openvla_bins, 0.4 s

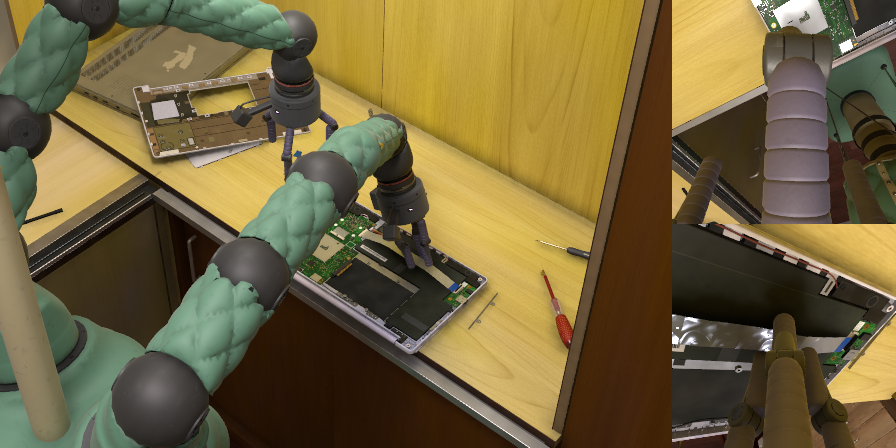R 148 59 1974, 29 84 46, 92 -37 10, 23. L -66 -116 1900, 0 72 69, 74 46 -49, 102. Camera 1450, -1 -72 -69

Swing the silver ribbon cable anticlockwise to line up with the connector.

130 131 132 146 112 142 52 128 128 128 128 128 128 255
